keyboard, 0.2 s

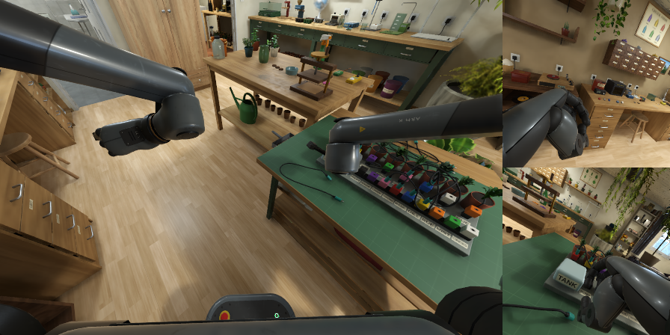R 310 445 420, 9 96 28, 78 -24 58, 6, tips 18 31 107, 25 62 109, 6 44 75, -13 40 67. L -336 263 347, -62 55 55, 72 13 68, 0, tips 12 -43 106, 24 -51 108, 6 -44 68, -13 -41 61. Base. Head -1 47. Camera 528, 0 74 68, 100 0 0

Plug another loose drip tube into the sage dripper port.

R> x1 L> thumb 0 -4 -1 index 0 4 -3 middle 0 0 -4 ring 0 -1 -3
